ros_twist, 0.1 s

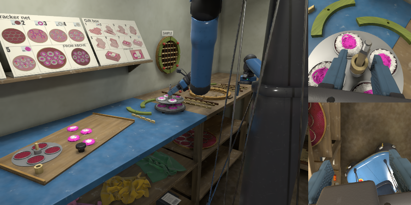R 572 -187 857, 0 0 -100, -42 -91 0, 94. L 578 306 875, 16 77 -61, 98 -21 0, 40. Base. Camera -789 405 1233, 95 1 -30, 0 -100 -1

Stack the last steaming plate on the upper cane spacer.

right_twist: {linear: {x: 0.000, y: 0.000, z: 0.000}, angular: {x: 0.00, y: 0.00, z: 0.00}}
right_gripper: {position: 0.094}
left_twist: {linear: {x: 0.000, y: 0.000, z: 0.000}, angular: {x: 0.00, y: 0.00, z: 0.00}}
left_gripper: {position: 0.040}
cmd_vel: {linear: {x: 0.000, y: 0.000}, angular: {z: 0.00}}
